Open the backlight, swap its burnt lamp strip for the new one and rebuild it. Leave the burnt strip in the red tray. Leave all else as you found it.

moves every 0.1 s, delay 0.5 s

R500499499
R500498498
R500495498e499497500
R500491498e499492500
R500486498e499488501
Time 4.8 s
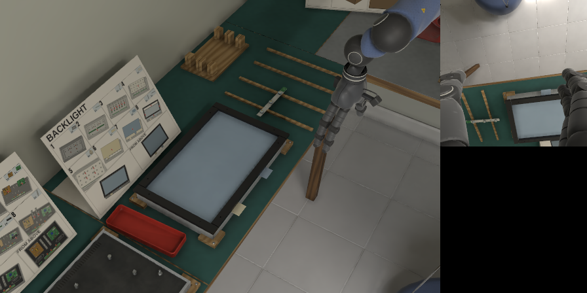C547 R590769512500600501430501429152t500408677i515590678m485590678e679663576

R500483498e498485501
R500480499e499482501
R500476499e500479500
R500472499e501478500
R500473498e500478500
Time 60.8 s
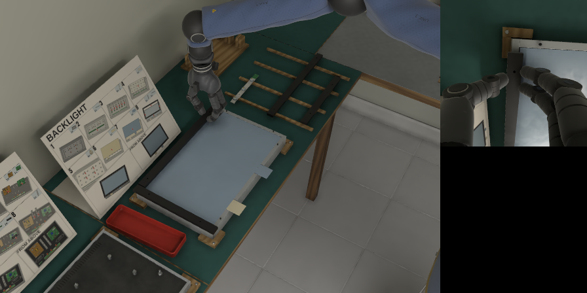C547 R493811570507600496584492447017t500480675i515520678m485520677e588686550

hold
hold
R500497499
R501497498
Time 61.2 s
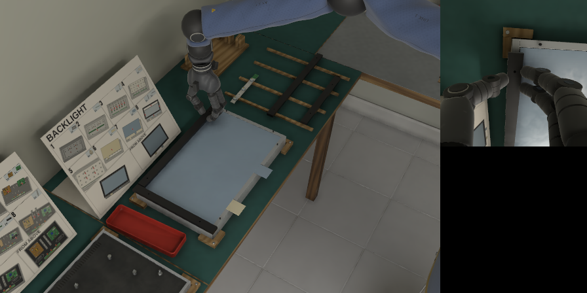C547 R493811571507600496584492447017t500481675i515520678m485520678e588686550

R502498497
R502499497
hold
R502499498
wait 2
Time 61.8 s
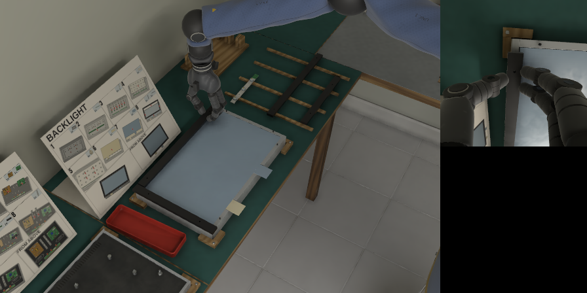C547 R493810570507600496584492447017t500480675i515520678m485520678e588685550

Rt500522490i500481492m500481492
Rt500508497i500493498m500494498
Rt500499500i500501500m500501500
Rt500498500i500502500m500502500
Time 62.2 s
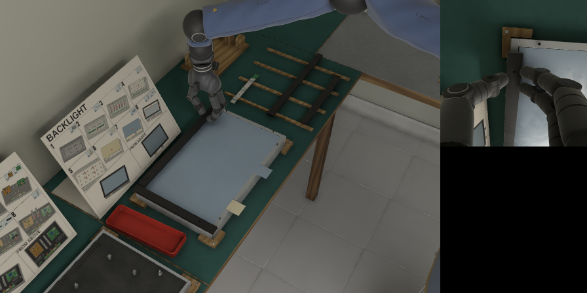C547 R493811570506600496584493447017t500480676i515519678m485519678e589685551

Rt500498500i500504500m500504500
Rt500497500i500504500m500504500
Rt500495500i500506500m500505500
Rt500495500i500504500m500504500
Rt500498500
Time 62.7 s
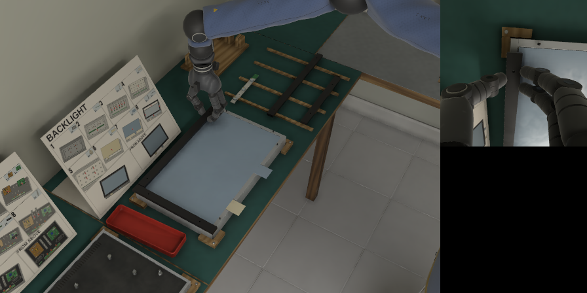C547 R493811570506600496584493447021t500477676i515520678m485520678e589685551

hold
hold
hold
hold
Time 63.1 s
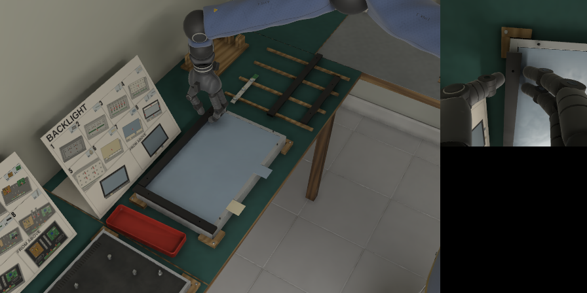C547 R494811570506600496584493447030t500472676i515525678m485525678e589685551

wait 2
R500497499
R500496499
R501492498
R501488497
R498485494
R494485488
R487490476
R480496465
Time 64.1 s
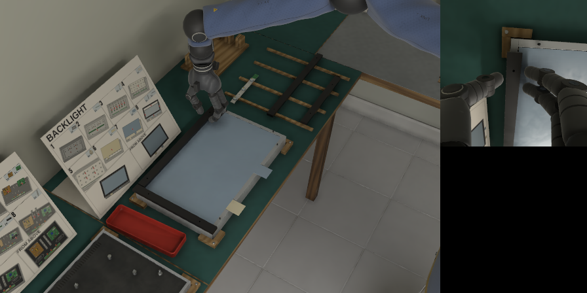C547 R493810570506600496584493447033t500471676i515527678m485527678e589685551

R474499456
R472499452
R473499453
R477499459
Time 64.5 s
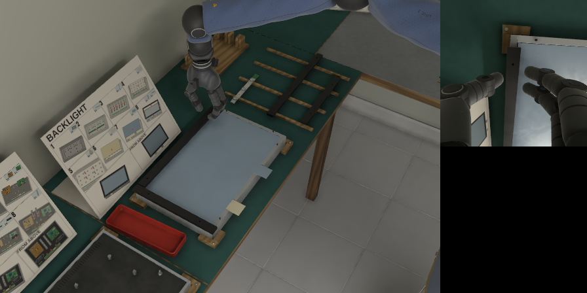C547 R492805568506600497584493447033t500471676i515527678m485527678e589682551

R482498468
R487498477
R493498487
hold
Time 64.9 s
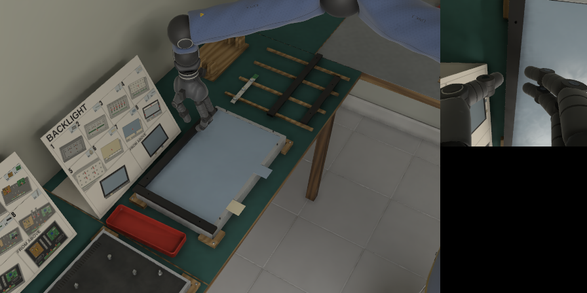C547 R482805552506600497584493447033t500471676i515527678m485527678e580683543

hold
hold
R500506499
R500513499500500501500
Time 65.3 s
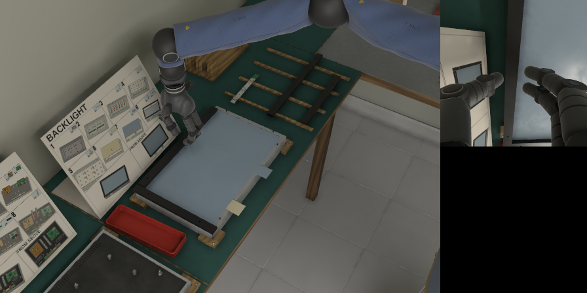C547 R474805539507600497584493447033t500471676i515527678m485527678e573685535

R500515499e496511493
R501512499
R501506498
hold
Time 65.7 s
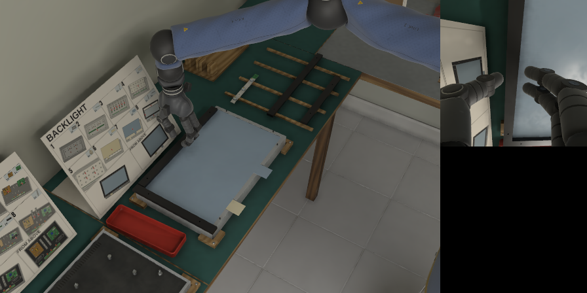C547 R473805538506600497584493447033t500471676i515527678m485527678e572685534

hold
hold
Rt500503500i500496500m500496500
Rt500504500i500495500
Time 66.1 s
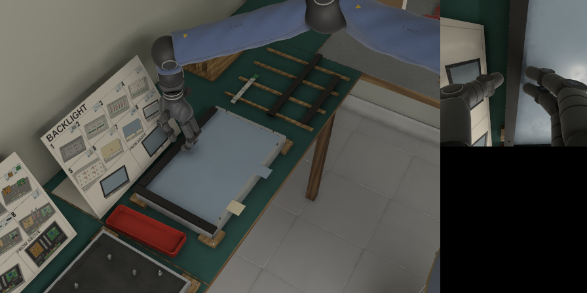C547 R472810538506600496584493447033t500471676i515527678m485527678e571687533

Ri500495500m500495500
Rt500504500i500495500m500495500
Rt500504500i500495500m500496500
Ri500495500m500495500
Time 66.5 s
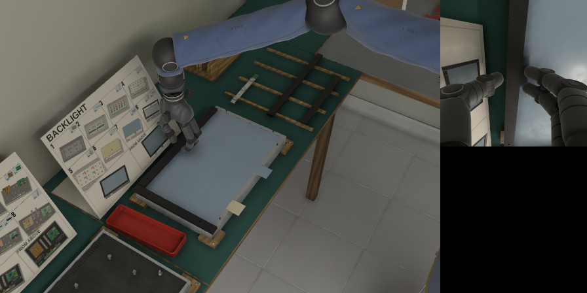C547 R473811538506600496584493447033t500471676i515527678m485527678e572688533

Rt500504499i500496499m500496499
Rt500516493i500487494m500487495
Rt500527487i500478490m500479491
Rt500530485i500476489m500477489
